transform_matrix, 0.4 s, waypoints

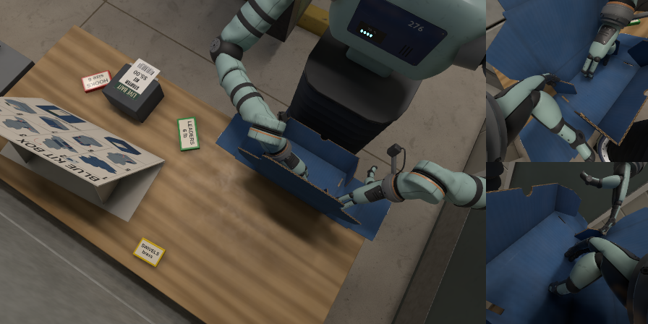R 404 -25 874, 0 1 -100, 9 100 1, 57, tips 13 4 104, 17 74 106, 3 73 105. L 371 121 938, -37 -32 -87, -91 33 26, 81, tips 12 31 89, 19 -110 89, 3 -111 91. Base. Camera 699 -34 1732, -27 -13 -95, -54 84 4
right matrix: -0.995 0.095 0.002 0.404 0.095 0.995 0.008 -0.025 -0.001 0.008 -1.000 0.874; gripper: 0.057; thumb: 0.013 0.004 0.104; index: 0.017 0.074 0.106; middle: 0.003 0.073 0.105
left matrix: -0.201 -0.908 -0.368 0.371 -0.889 0.327 -0.320 0.121 0.411 0.263 -0.873 0.938; gripper: 0.081; thumb: 0.012 0.031 0.089; index: 0.019 -0.110 0.089; middle: 0.003 -0.111 0.091
base: 0.000 0.000 0.000

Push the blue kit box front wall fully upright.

right matrix: -0.996 0.094 -0.003 0.404 0.094 0.996 -0.002 -0.026 0.002 -0.002 -1.000 0.864; thumb: 0.012 0.004 0.104; index: 0.017 0.073 0.105; middle: 0.004 0.074 0.105
left matrix: -0.148 -0.927 -0.345 0.366 -0.911 0.264 -0.318 0.115 0.386 0.268 -0.883 0.929; thumb: 0.012 0.031 0.090; index: 0.011 -0.105 0.092
